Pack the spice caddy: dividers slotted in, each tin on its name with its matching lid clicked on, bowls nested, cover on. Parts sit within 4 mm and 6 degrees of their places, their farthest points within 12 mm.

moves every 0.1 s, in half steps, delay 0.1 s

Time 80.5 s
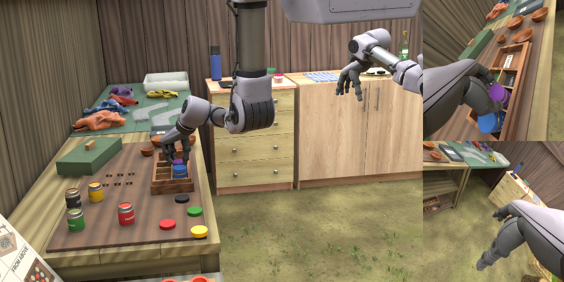C518 R620589631500600500470500595096t515488623i526605624m505606625r484606622l460602603e649562533 L466628590501600502576500435035t515479624i523428625m505430625r488457556l472460551e519565501

L500496500t503467489i499517496m500516495
Lt501488498i500506499m500506498
L500500500t500501500i500500499m500500499
Li500500499
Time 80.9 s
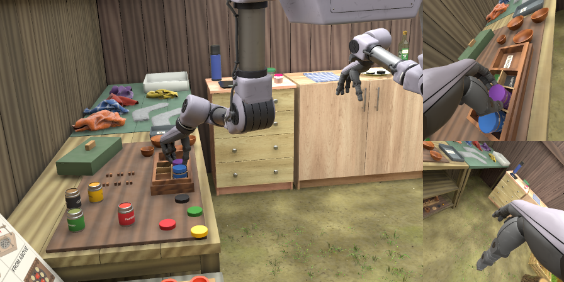C518 R620589631500600500470500595096t515488623i526605624m505606625r484606622l460602603e649562533 L466627590501600502576501435037t514480625i523428625m505429625r488457556l472460551e519565501

Lt500500499i500499500m500499500
Lt500500499
L500498500t500502500i500497500m500497500
L500484500t500506500i501494500m500493500r500501503l500501502
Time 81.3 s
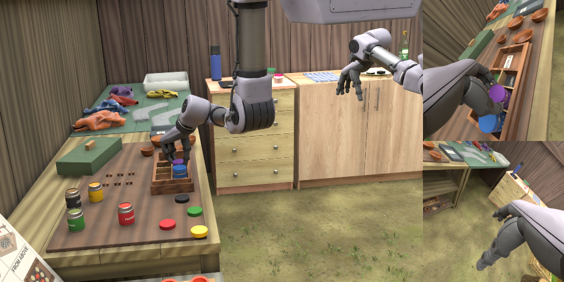C518 R620589631500600500470500595096t515488623i526605624m505606625r484606622l460602603e649562533 L466627590501600502576501435041t514483624i523426625m505427625r488457556l472460551e519565501

L496470499t501503500i500495500m500495500r500502506l500501504
L473464486t501504500i501494500m500494500r500503507l500501504
L444468471i500495500m500496500r500502506l500501505
L420480459i500497500r500501504l500501504
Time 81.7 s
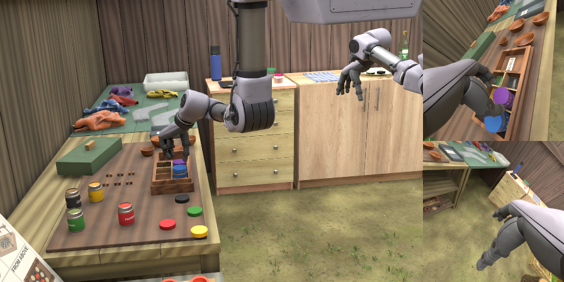C518 R620588631500600500470500595096t515488623i526605624m505606625r484606622l460602603e649562533 L462621588501600502576501435053t515487624i524419625m505420625r489460562l473461555e515565498

L411494454i500500501r500500503l500501504
L406502451i500501500
L406502453
L408502453i500501500
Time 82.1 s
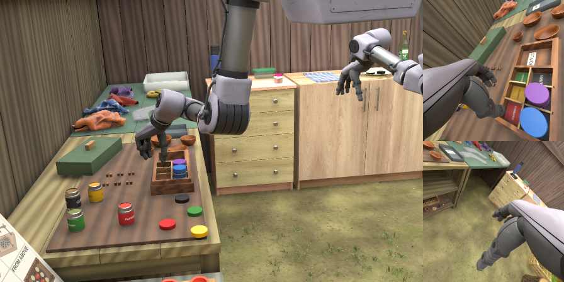C518 R620589631500600500470500595096t515488623i526605624m505606625r484606622l460602603e649562533 L443620579501600502576501435055t515488624i524418625m505418625r489460566l473462559e497562489

L408502451498500499500
L408504451
L406502453499500502500
L406502451
